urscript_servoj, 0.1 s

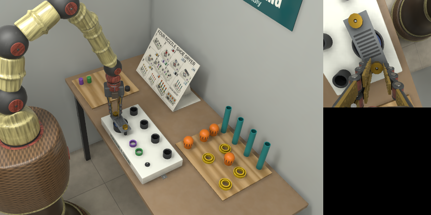R joints -23 16 44 99 1 21 119, 459 188 869, -1 0 -100, -99 12 1, 25. Torso joints 295. Base. Camera 228 -1116 2144, 25 68 -69, 95 -31 4
servoj([-0.4069, 0.2796, 0.7595, 1.7289, 0.0188, 0.3743, 2.0762])
rq_move(207)
set_torso([0.295])
set_base([0.000, 0.000, 0.0000])

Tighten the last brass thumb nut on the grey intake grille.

servoj([-0.4078, 0.2831, 0.7560, 1.7263, 0.0030, 0.3832, 2.2751])
rq_move(213)
set_base([0.000, 0.000, -0.0003])
